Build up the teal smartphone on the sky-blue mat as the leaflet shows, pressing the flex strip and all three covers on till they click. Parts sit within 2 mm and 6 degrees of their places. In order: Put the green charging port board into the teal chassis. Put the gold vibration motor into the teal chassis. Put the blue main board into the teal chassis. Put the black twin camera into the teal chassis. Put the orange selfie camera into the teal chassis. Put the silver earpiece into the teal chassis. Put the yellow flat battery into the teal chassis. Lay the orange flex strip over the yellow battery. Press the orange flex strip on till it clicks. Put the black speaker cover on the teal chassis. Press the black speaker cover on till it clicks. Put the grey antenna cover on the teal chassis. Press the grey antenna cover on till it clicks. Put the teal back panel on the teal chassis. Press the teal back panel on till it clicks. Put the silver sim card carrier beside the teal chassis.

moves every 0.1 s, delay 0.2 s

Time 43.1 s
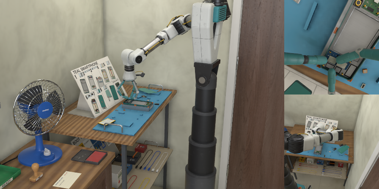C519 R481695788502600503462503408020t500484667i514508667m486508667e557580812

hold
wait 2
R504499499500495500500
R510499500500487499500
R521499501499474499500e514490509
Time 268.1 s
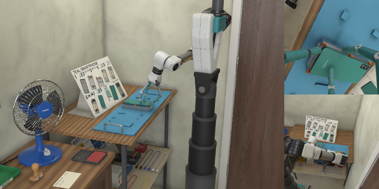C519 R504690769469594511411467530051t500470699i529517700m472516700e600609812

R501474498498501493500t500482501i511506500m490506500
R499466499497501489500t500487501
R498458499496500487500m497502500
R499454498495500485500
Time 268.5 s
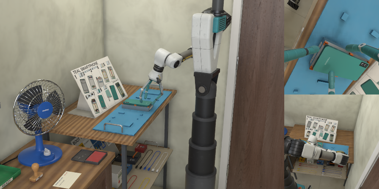C519 R506685768471595510410470531072t500460699i537522700m463521700e600608813

R499452498494499485500
R499454498494500485500
R499461499495500487500e476480507
R499470499497500490500
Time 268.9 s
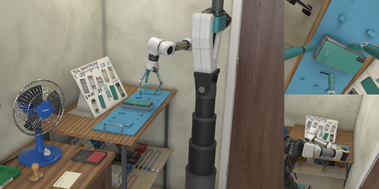C519 R507671768486599505407485533080t500454700i540523700m460523700e591603816

R500481499498500493500
hold
R501495498
hold
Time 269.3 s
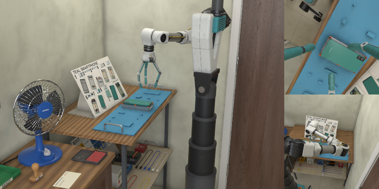C519 R507661768498600501406498533080t500454700i540523700m460523700e584597818

hold
hold
hold
hold
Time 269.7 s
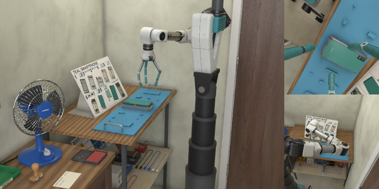C519 R507660767500600500406500533080t500454700i540523700m460523700e583597818

hold
hold
hold
hold
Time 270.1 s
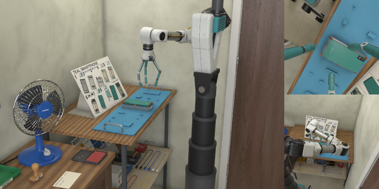C519 R507660767500600500406500533080t500454700i540523700m460523700e583597818

hold
hold
hold
hold
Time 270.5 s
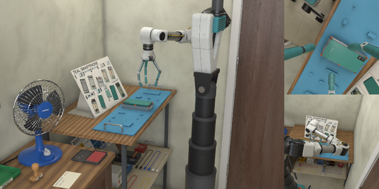C519 R507660767500600500406500533080t500454700i540523700m460523700e583597818

done
